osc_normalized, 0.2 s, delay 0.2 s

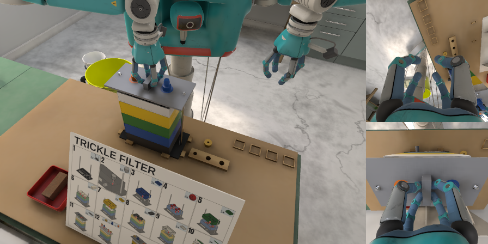R 360 -93 297, -1 1 -100, 92 40 -1, 20, tips 0 -17 123, 16 0 123, 0 16 122, -17 0 122. L 359 270 335, 1 0 -100, 100 4 1, 41, tips 0 29 123, 25 0 123, 0 -26 122, -25 0 123. Base. Camera 860 -15 702, -65 3 -76, -1 100 5

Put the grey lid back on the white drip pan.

[0.000, 0.003, -0.009, 0.000, 0.000, 0.000, 0.92, 0.000, 0.000, 0.000, 0.000, 0.000, 0.000, 0.000, 0.000, 0.000, 0.000, -0.006, 0.000, 0.000, 0.000, 0.000, 0.000, 0.000, 0.000, 0.34, 0.000, 0.000, 0.000, 0.000, 0.000, 0.000, 0.000, 0.000, 0.000, 0.000, 0.000, 0.000, 0.000, 0.000, 0.000]
